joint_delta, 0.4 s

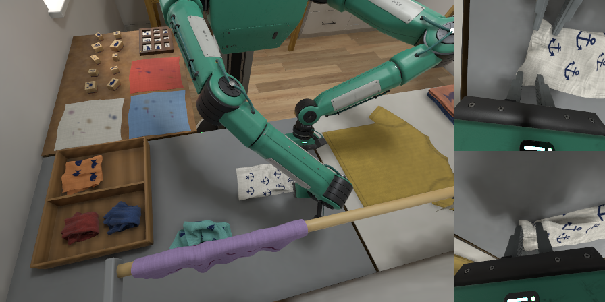R joints 79 -5 -113 44 -61 82 -127, 617 57 17, -41 5 -91, -17 -99 2, 23. L joints 88 26 -126 114 -139 59 -76, 522 83 17, 42 -8 -90, -11 -99 3, 22. Torso joints 650. Base. Camera 826 -284 719, -50 15 -85, 24 97 3

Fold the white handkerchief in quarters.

R498506498506499499500492 L498494502493510495496492 B500500500
